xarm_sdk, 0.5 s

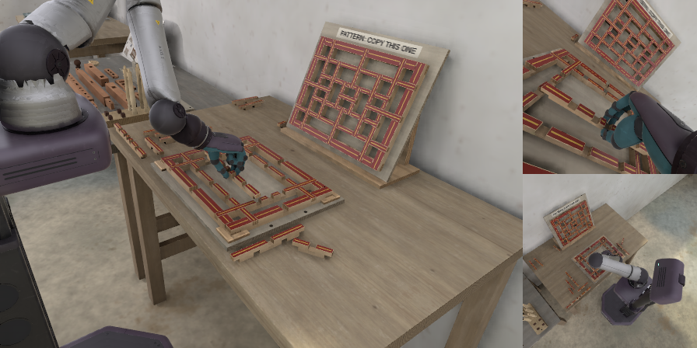R 435 -20 880, 20 -2 -98, 98 -5 20, 9, tips 15 32 125, 23 56 125, 6 57 125, -10 43 56, -22 41 51. Base. Camera -10 -769 1377, 51 70 -50, 82 -57 3
arm.set_servo_cartesian([434.8, -19.7, 879.6, 168.3, 0.7, 86.9])
arm.set_gripper_position(82)
arm.move_thumb(14.9, 32.0, 124.6)
arm.move_index(23.3, 56.0, 125.5)
arm.move_middle(6.1, 56.5, 125.3)
arm.move_ring(-9.9, 43.0, 56.0)
arm.move_little(-21.7, 41.3, 50.8)
base.move(0.0, 0.0, 0.0)

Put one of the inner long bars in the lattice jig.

arm.set_servo_cartesian([442.2, -3.7, 872.8, 167.7, 0.4, 89.1])
arm.set_gripper_position(0)
arm.move_thumb(16.9, 46.3, 120.4)
arm.move_index(22.5, 48.3, 123.0)
arm.move_middle(6.2, 50.8, 123.2)
arm.move_ring(-10.0, 43.2, 55.8)
arm.move_little(-21.3, 41.4, 50.8)
base.move(0.1, 0.0, 0.0)
